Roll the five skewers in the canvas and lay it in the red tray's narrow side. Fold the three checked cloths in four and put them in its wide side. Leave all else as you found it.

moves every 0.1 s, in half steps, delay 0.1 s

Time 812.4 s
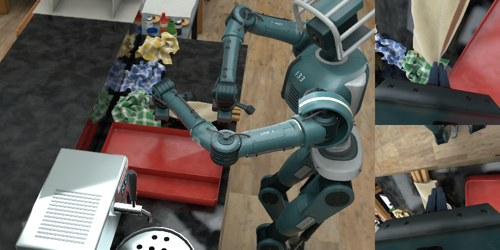C542 R533824619507589546487546412002e544751664 L476823621493588546496546411002e526779537

R499524494506500499500 L499526494506500499500
R501520496506500499500 L498520496506500499500
R499510497 L499512497
L500502500502500501500
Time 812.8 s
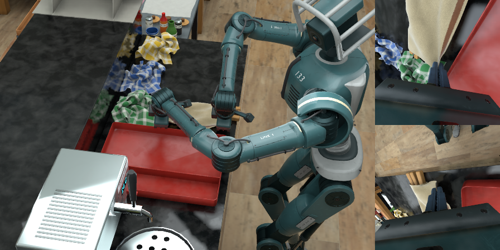C542 R533829617507587549488550414002e543755660 L475829619493587550497549413002e527783535

hold
hold
hold
R501500503500500500506 L500500500500500500510
R499498504500500500508 L501500503500500500508
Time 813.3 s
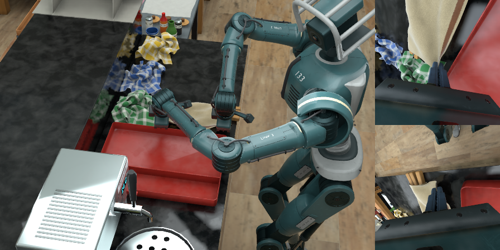C542 R533829617507587549488549414002e543755660 L475828619493586550496550413002e528784535

R499498504 L501498506
R501498506500500500505 L501498506500500500505
R502498504 L499498504
R501494503 L501496503
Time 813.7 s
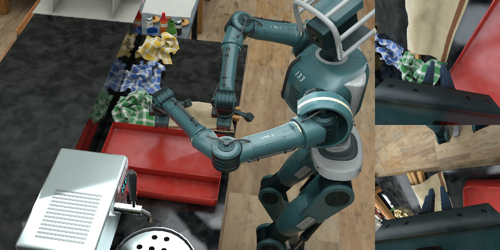C542 R533828618507587549488549414015e543755661 L476828620493586550496550413015e527784535

R499488497 L501488498
R498482492 L501482491e501484491
R497476486 L502476487
R497472483500500500503 L502472482500500500503
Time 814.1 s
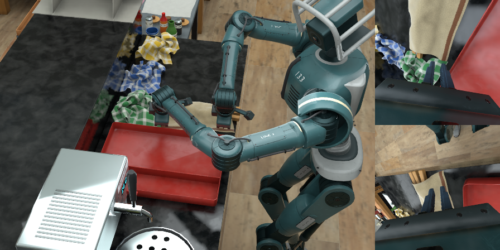C542 R533825617507587549487549414015e543754661 L476825619493586550496550413015e527782535

R498474484e506484485 L501474484
R499482487 L502482489
R499492494 L502490494
hold
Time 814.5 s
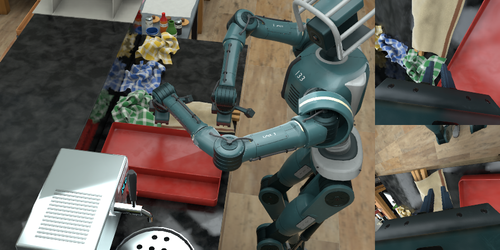C542 R533821614507587549487549414018e545751658 L476820616493586550496550413018e528779532

hold
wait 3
R503500507494498501508 L499502509493500500505
R505502513487498501516 L498502518486500503511
R507502522482498502500 L498500525484502506500
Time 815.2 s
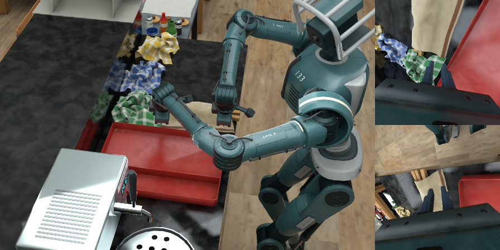C542 R533820615507588548488548413023e545751660 L476820617493587548496548412023e528778533

R511502527482498502510 L497502529483500508505
R514502529483498503500 L496502534484500506500
R515504532483500503507 L497500539482500505506
R514504536484500502500 L495500543482500505500
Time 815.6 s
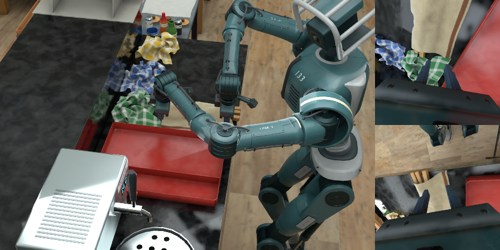C542 R535821620504593536489536407042e544749673 L475821623489592537494537407034e525775542

R516502537483498500508 L496500545484500506505
R516502537482498502500 L496502545484500506500
R516502537483498503508e516498569 L496500545484500506506
R516502537484498502500e519496564 L497498544484502506500
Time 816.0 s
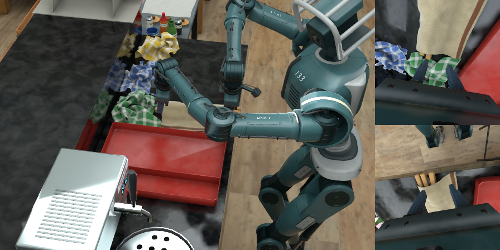C542 R538822628503597523489523403057e545748688 L474821633486596525493524403045e523772557

R515502535484498502507 L496500541484502506505
R513500531484498502500 L495500535484500506500
R511500527484498502507 L496500534484500506506
R508502520483500500500 L496500527483500508500
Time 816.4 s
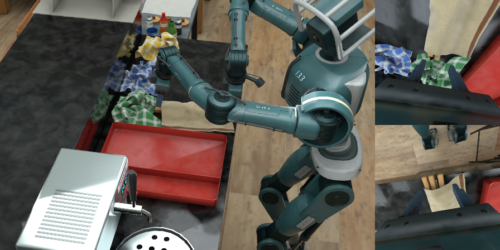C542 R542822636501599511490511401072e550749703 L473821642483598513491511401056e524769573

R507502514484500502500 L496500519486500507500
R503500509492498502500 L499498509491500503500
hold
R500500500500500500500
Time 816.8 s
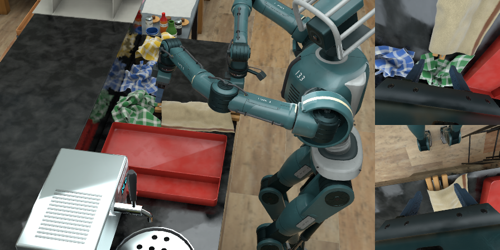C542 R543822640500600500491500400080e554751712 L473821647480598502491500400062e527768583

hold
R501500503 L501500498
R494498515 L506500485
R488494533 L511498469
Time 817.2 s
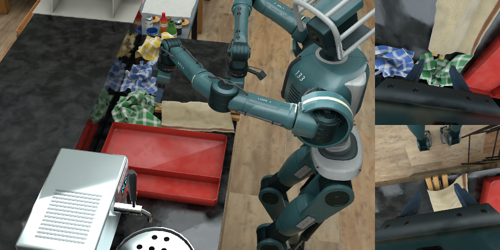C542 R543822640500600500491500400080e554751713 L473821646479598502491500400062e526768583

R482492548 L515496452e487484438
R480492559 L519494443
R476490564 L524494439
R472488563 L530494438
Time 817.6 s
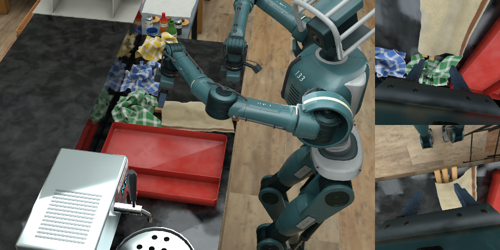C542 R539821649500600500491500400080e559753721 L476820637479598502491500400062e524766570

R469490556 L533494445
R465492549e521502522 L534494453499500497500
R459494540501500503500e514500512 L541496460499500494500
R451494532501500506500e507500507 L550496466498500492500
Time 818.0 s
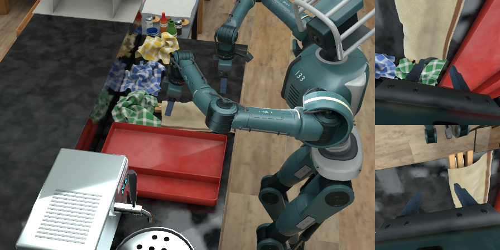C542 R532818662500600500491500400080e566754729 L483818625479598502491500400062e524764555

R444496529502500508500 L556496471498500489500
R439496526502500508500 L560496473498500489500
R437496522502500508500 L565498476500500490500
R436496517502500508500 L564500481498500492500
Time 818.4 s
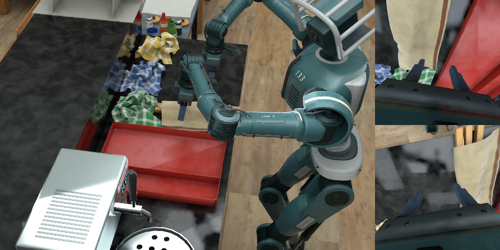C542 R520818668495600500491500400080e566755730 L496817619485599501491500400062e525763546

R436500509 L566502489499500494500e506492480
R435502504 L564502498
R432502493e465498462 L565504503499500497500
R432502486 L565504508
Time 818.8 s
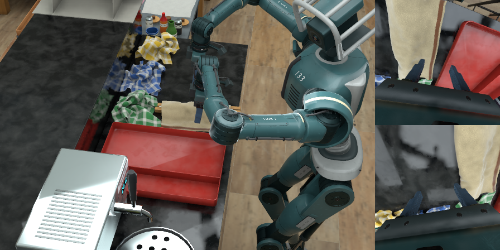C542 R506817670492600500491500400080e561757725 L510817616489599502491500400062e527762541

R437504482 L563504511
R444506479501500503495 L556506517500500500503
R452506475 L550506522499500497500
R457506471501500506500 L547508527499500494500
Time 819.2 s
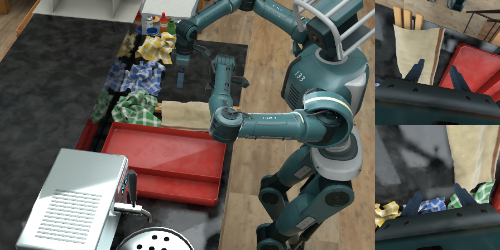C542 R492818666492600501491500400079e553758715 L523818619489599501491500400065e526762544

R459506465500500507495 L545510533499500494500
R459506460 L545510540499500494505
R463508458499500504495 L543510544500500493500
R466510458501500506500 L538512543500500493503e498498549
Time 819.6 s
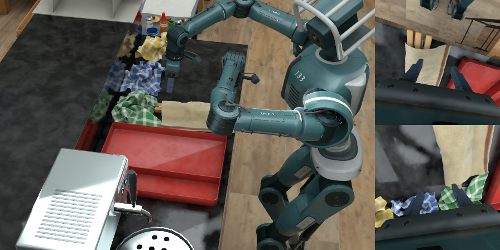C542 R483820659489599501491500400070e547760706 L534820627493600500491500400070e525762553

R469508460501500506495 L535512541499500494500e499500548
R471506464501500506500 L532510539501500496503e500506543
R475506469501500506495 L526508532501500496500
R481504475501500506500 L519506525499500494500
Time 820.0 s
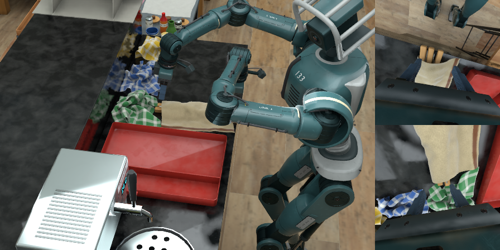C542 R476821650485599501491500400060e543762696 L541823636497600500491500400076e524763563

R490502486 L511504512
L504500505501500498500
hold
hold
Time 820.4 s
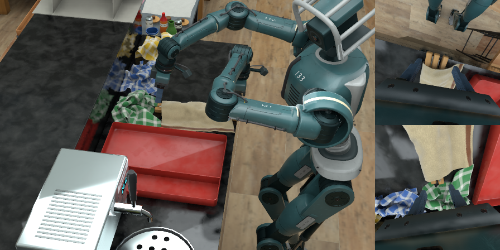C542 R473822646483599502491500400055e542763692 L544823640500600500491500400076e524764568

R499508502 L500508500
R499516502500500500497 L500516500
R497522501e498504496 L500522500
R497526501 L500524500
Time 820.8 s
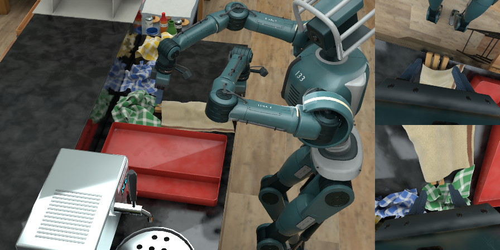C542 R473824646483599502491500400051e542764692 L544825640500600500491500400076e524765567

R497530501 L500528500
R497532501 L499530502
R496530499 L500530500
R497530501500500500497 L500526500
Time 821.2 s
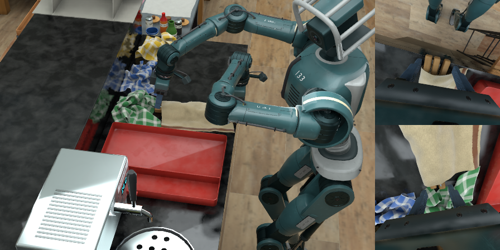C542 R473830646483598502491500400052e541766691 L544831640500600500491500400076e524768568

R497524501 L500522500
R499518502 L499516502
R500510500 L500510500
R500502500
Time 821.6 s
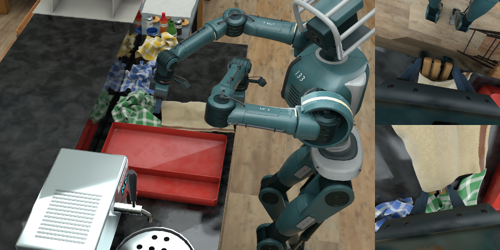C542 R472836646483599502491500400049e541769691 L544836640500600500491500400076e523771568

hold
hold
R500500500500500500497 L500498500500500500494
hold
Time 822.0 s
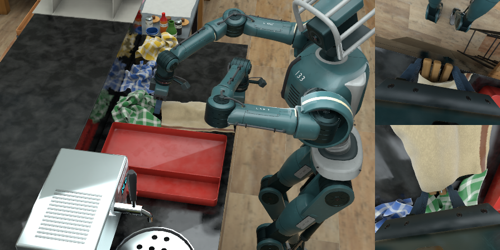C542 R472836646483599502491500400049e541769691 L544837640500600500491500400076e523771568

hold
hold
R500500500500500500497 L500500500500500500495
hold
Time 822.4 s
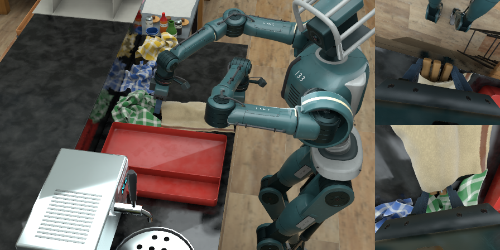C542 R472836646483598502491500400044e541769691 L544836640500600500491500400066e523771568

hold
hold
R500500500500500500497 L500500500500500500496
hold
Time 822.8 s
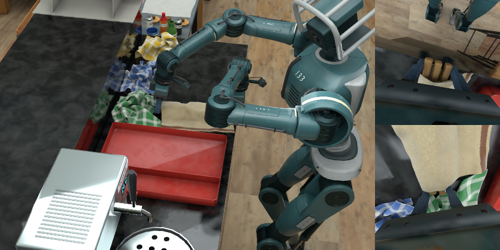C542 R472836646483598502491500400041e541769691 L544836640500600500491500400062e523771568

R500500500500500500495 L500502500500500500494
hold
hold
hold
R500500500500500500506
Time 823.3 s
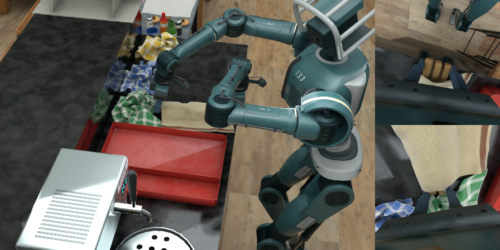C542 R472836646483598502491501400040e541769691 L544836640500600500491500400061e523771569

L500502500500500500506
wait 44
R500500500497500501490 L498502499502500501490
hold
R500500500500500500500
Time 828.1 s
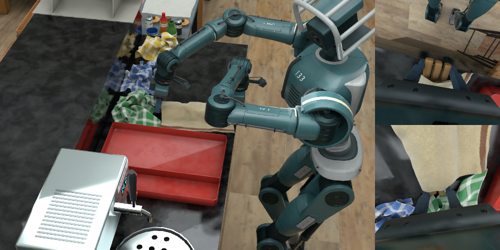C542 R472836646483598502491500400039e541769691 L544836640500600500490500400060e523771569

L499502502500498500500
hold
hold
hold
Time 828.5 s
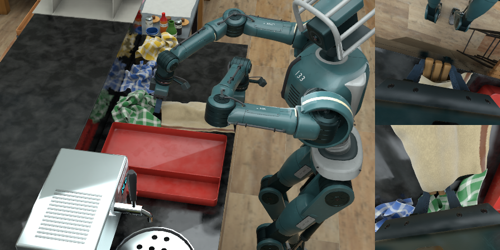C542 R472836646483598502491501400039e541769691 L544836640500600499491499400059e523771569

hold
hold
hold
hold
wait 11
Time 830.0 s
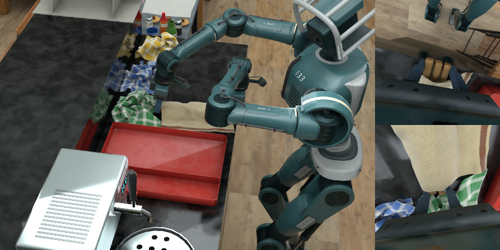C542 R472836646483598502491501400039e541769691 L544836640500600499490499400059e523771569

hold
hold
hold
hold
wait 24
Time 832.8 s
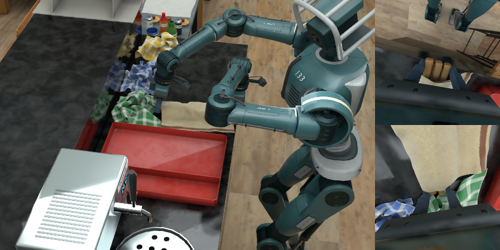C542 R472836646483598502491500400039e541769691 L544836640500600499490499400059e523771569

hold
hold
hold
hold
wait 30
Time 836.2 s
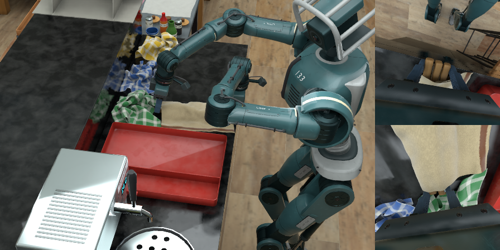C542 R472836646483598502491500400039e541769691 L544836640500600499491499400059e523771569

hold
hold
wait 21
R500498500 L498500499
R500492500 L498496499
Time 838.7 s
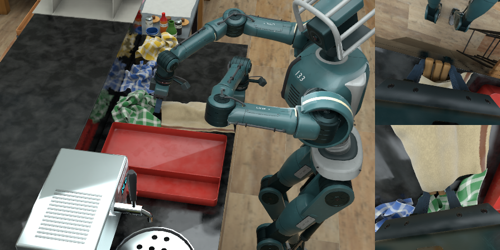C542 R472836646483598502491500400039e541769691 L544836640500600499491499400059e523771569

R498486499 L498490499
R499480497 L498482499
R499478497 L499478497
R501476498 L499478497
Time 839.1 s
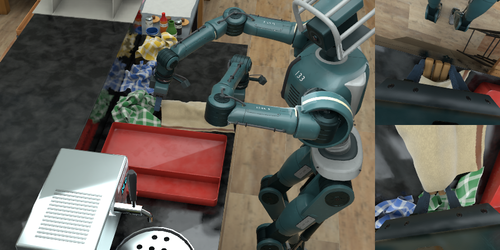C542 R472833646482598502491500400039e541768691 L544833639500600500491500400059e523769568

R501476498 L499478497
R501478498 L499478497
R499480497e502486497 L499480497
R499482497e501486496 L498482499
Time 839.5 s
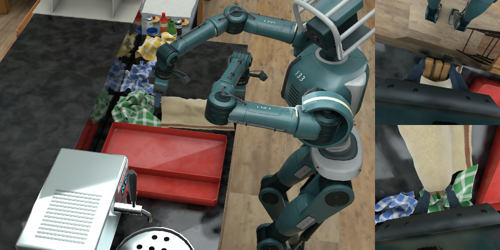C542 R472828646482598502490500400039e541766690 L544828639500600500490500400059e524767567

R501484498 L498486499
R501486498 L500488500
hold
hold
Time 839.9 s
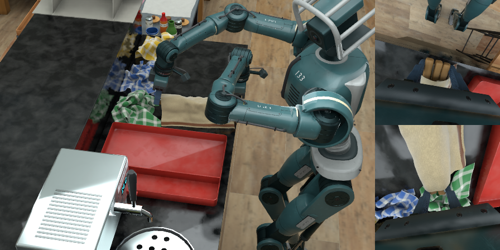C542 R472825645482598502491500400039e541764690 L544826639500600500490500400059e524765567

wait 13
L498498499
hold
hold
hold
hold
hold
L500500500
hold
hold
hold
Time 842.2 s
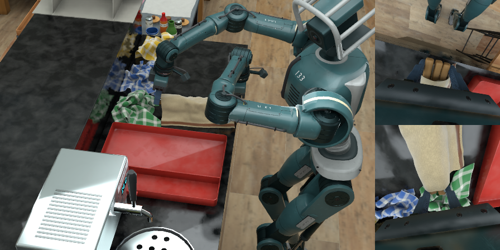C542 R472825645482598502491500400039e541764690 L544825639500600500491500400059e524765567

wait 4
R500490500 L498490499
R500480500 L498480499
R501472498 L498472499
R501468498 L499468497502500501500
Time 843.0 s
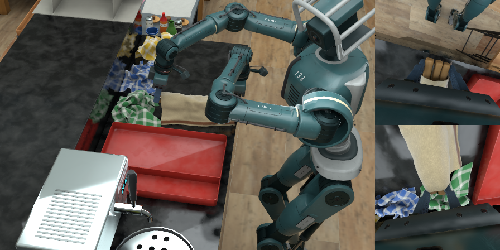C542 R472822645483598502490500400039e541763690 L544823638500600500490500400059e524764566

R500464500498500499500 L498464496e504476493
R500462500 L497462498500500500500e505476496
R499462502500502500500 L497464498500500500500e505478496
R499466502 L497466498
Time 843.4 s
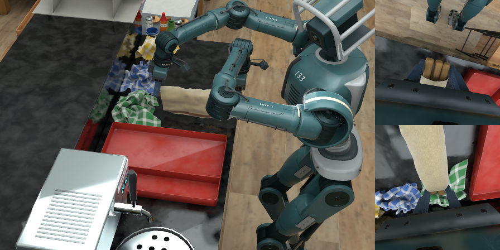C542 R472814645483598502490500401039e542760689 L544815638500600500490500401059e525760565

R499470502 L498470496502502501500
R499476502498502499500 L498476496
R499482504498504499500 L497482498500502500500
R499486509500504500500 L495486497500504500500
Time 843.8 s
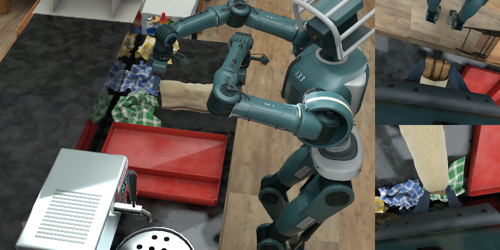C542 R471808646483599502488500401039e542757688 L543809637500600500488500401059e525757564

R499488512499506502500 L493488496500506500500
R499488516499510502500 L493490496500508500500
R500490522500512500500 L492490494502510501500
R502490526498514499500e505488511 L492490494502512501488
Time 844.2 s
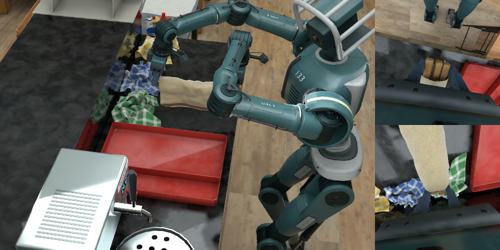C542 R471806649482598503482500402039e543756689 L542807636500600500482500402059e526756563

R503492528498514499500 L490490493500514500500
R503490531498516499500 L490490493500516500500
R505492535500518500500 L490490493500518500500
R508492534500518500500 L490492493502518501500
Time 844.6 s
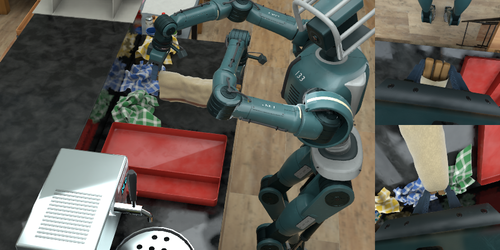C542 R471804656483598505471500404039e544754692 L540805634500600500470500404058e526756562

R510492536498518499500 L490492493502518501500
R510492536498520499500 L488492492500518500500
R511492537498520499500 L488492492500520500500
R515494535500520500500 L490494493501520498500
